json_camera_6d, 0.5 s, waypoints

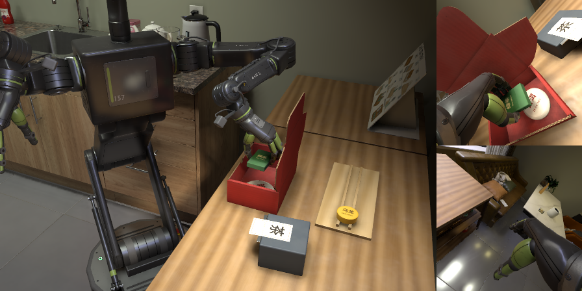R -435 17 846, 10 87 49, -22 49 -84, 96, tips 15 -12 123, 21 106 124, 4 106 125, -13 107 122, -28 104 102. L 128 37 1171, 7 79 60, -92 -18 34, 52, tips 15 -13 124, 21 -79 125, 4 -81 125, -12 -78 122, -27 -76 109. Base. Camera 755, 1 -86 -51
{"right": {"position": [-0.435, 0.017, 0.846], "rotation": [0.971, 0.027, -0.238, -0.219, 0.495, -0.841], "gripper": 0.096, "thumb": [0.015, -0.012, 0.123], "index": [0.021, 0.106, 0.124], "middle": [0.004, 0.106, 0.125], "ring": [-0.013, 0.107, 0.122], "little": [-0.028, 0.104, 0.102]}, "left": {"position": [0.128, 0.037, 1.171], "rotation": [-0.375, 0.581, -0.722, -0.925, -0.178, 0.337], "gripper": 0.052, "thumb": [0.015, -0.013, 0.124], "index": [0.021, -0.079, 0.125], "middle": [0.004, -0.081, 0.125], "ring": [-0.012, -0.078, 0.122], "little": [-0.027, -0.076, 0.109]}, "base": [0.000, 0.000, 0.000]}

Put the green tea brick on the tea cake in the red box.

{"right": {"position": [-0.435, 0.018, 0.846], "rotation": [0.971, 0.027, -0.237, -0.219, 0.495, -0.841], "gripper": 0.096, "thumb": [0.015, -0.012, 0.123], "index": [0.021, 0.106, 0.124], "middle": [0.004, 0.106, 0.125], "ring": [-0.013, 0.107, 0.122], "little": [-0.028, 0.104, 0.102]}, "left": {"position": [0.124, 0.104, 1.187], "rotation": [-0.332, 0.587, -0.738, -0.941, -0.156, 0.299], "gripper": 0.037, "thumb": [0.015, -0.026, 0.122], "index": [0.020, -0.072, 0.124], "middle": [0.004, -0.075, 0.124], "ring": [-0.012, -0.077, 0.122], "little": [-0.027, -0.076, 0.109]}, "base": [0.000, 0.000, 0.000]}
